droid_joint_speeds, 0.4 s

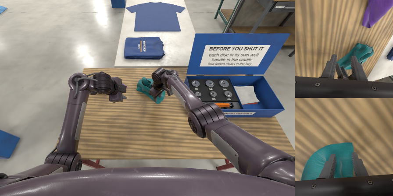R joints 47 -7 -20 27 -30 -71 0, 611 -65 24, 0 -1 -100, -74 68 0, 34. L joints 17 8 -4 94 -80 -68 -1, 546 125 161, 39 -24 -89, 92 8 38, 30. Torso joints 911. Base. Head 0 56. Camera 128 1 749, 55 0 -83, 0 -100 0

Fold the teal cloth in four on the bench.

[0.10, -0.05, -0.02, -0.27, 0.15, 0.15, -0.14, 0.69, 0.00, 0.00, 0.00, -0.01, 0.00, 0.00, 0.00, 0.73, 0.000, 0.000, 0.000, 0.000, 0.00, 0.00]
